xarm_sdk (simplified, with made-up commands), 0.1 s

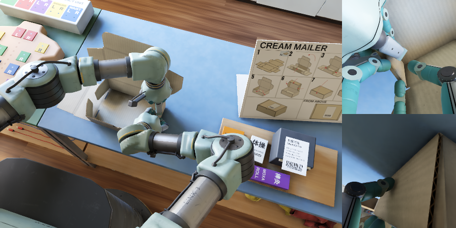R 505 -124 33, 62 -3 -78, 6 100 1, 2, tips 0 -15 145, 4 4 145, -6 4 143. L 540 -122 92, 0 -1 -100, 7 100 -1, 31, tips 0 24 147, 22 -10 146, -21 -10 146. Base. Camera 166 -278 921, 39 11 -92, 29 -96 1
right.set_servo_cartesian([505.5, -123.7, 32.9, 179.5, 38.7, 176.3])
right.set_gripper_position(15)
right.move_thumb(0.0, -15.2, 145.0)
right.move_index(3.6, 3.7, 144.7)
right.move_middle(-6.1, 4.1, 143.3)
left.set_servo_cartesian([540.3, -122.2, 91.5, -179.6, 0.1, 176.2])
left.set_gripper_position(187)
left.move_thumb(0.0, 23.9, 146.5)
left.move_index(21.9, -10.1, 145.8)
left.move_middle(-20.6, -10.1, 145.9)
base.move(0.0, 0.0, 0.0)

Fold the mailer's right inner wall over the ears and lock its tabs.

right.set_servo_cartesian([505.1, -123.4, 34.3, 179.4, 38.8, 176.3])
right.set_gripper_position(0)
right.move_thumb(0.0, -16.2, 145.0)
right.move_index(3.6, 3.7, 145.7)
right.move_middle(-6.0, 4.1, 144.3)
left.set_servo_cartesian([539.4, -119.2, 76.0, -180.0, -0.3, 176.4])
left.set_gripper_position(201)
left.move_thumb(0.0, 23.4, 145.9)
left.move_index(20.6, -13.2, 147.6)
left.move_middle(-21.0, -13.2, 147.6)
base.move(0.0, -0.1, 0.0)
